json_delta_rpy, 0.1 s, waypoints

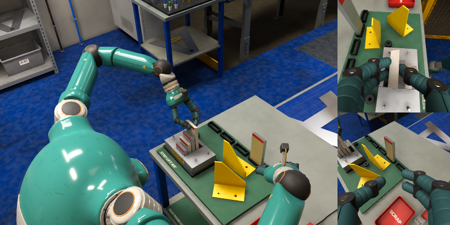R 470 -303 257, 49 60 -64, 78 -63 1, 26, tips 0 -22 145, 12 21 146, -12 21 146. L 446 81 167, 4 -67 -74, -100 -3 -3, 7, tips 0 13 144, 12 -12 146, -12 -12 146. Base. Camera -90 -722 1038, 37 67 -64, 84 -54 -8

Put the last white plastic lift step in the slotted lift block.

{"right": {"position": {"x": 0.0, "y": 0.1, "z": -0.2}, "grip": 0.21, "thumb": {"thumb_x": 0.0, "thumb_y": 1.2, "thumb_z": -0.2}, "index": {"index_x": 0.0, "index_y": 0.3, "index_z": 0.0}, "middle": {"middle_x": 0.0, "middle_y": 0.4, "middle_z": 0.0}}, "left": {"position": {"x": 0.1, "y": 0.1, "z": -8.5}, "rotation": {"roll": 0.0, "pitch": -0.5, "yaw": -1.0}, "grip": 0.00, "thumb": {"thumb_x": 0.0, "thumb_y": -28.0, "thumb_z": -16.0}, "index": {"index_x": 0.0, "index_y": 23.0, "index_z": -12.0}, "middle": {"middle_x": 0.0, "middle_y": 24.0, "middle_z": -12.0}}, "base": {"forward": -0.4, "left": 0.2, "turn_left": 0.0}}
